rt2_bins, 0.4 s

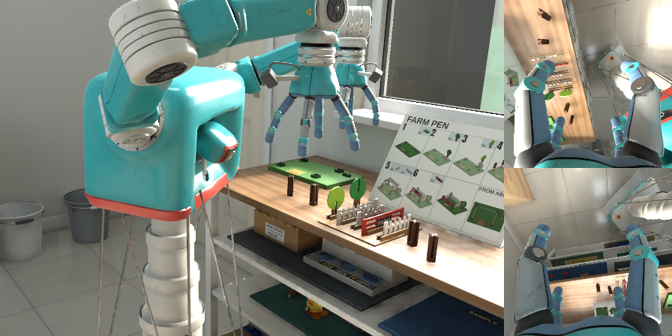R 399 -273 337, 0 0 -100, 0 100 0, 126, tips 0 -73 123, 72 0 123, 0 72 123, -72 0 123. L 417 65 321, 0 0 -100, 0 -100 0, 118, tips 0 66 124, 66 0 124, 0 -66 124, -66 0 124. Base. Camera 550 -1124 524, -28 92 -27, 96 29 2

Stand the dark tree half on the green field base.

0 128 128 128 128 128 128 0 128 128 128 128 128 128 128 128 128 128 128 128 131 182 91 128 128 137 70 128 123 128 118 128 128 128 138 128 138 128 128 128 128 128
